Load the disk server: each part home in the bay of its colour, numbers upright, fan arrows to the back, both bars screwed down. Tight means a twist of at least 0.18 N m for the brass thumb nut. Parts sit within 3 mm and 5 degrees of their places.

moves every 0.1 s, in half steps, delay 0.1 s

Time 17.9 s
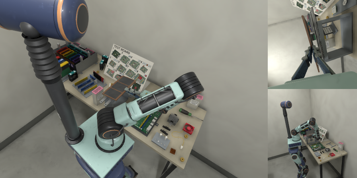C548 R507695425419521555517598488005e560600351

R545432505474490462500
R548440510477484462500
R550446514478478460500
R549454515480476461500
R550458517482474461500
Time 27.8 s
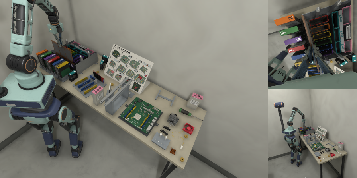C548 R360692540500600501556500583005e366572467

R500528500502500501500
R500528500
R501536498
R501550498
R500564500
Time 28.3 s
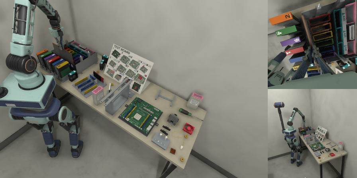C548 R360700540499600502556499583005e367575471

R500568500
R500568497
R500562497
R500550497
R501540498
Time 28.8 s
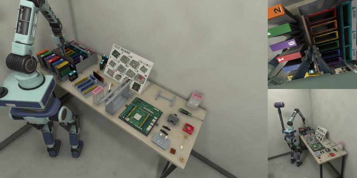C548 R360715540499600502556499583005e368581478

R501534498
R501528498
R500520497
hold
hold
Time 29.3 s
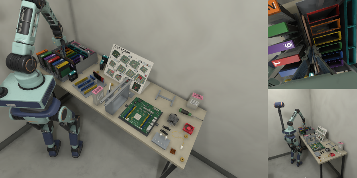C548 R360719540499600501556499583005e368584481

R502518497
R502520497
R502520497
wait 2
R502514497
R502508497
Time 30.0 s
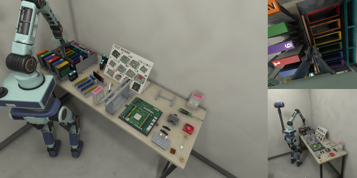C548 R360719540500600501556499583005e367584482

R502504497
R502500497500500500510
R502500497500500500508
hold
hold
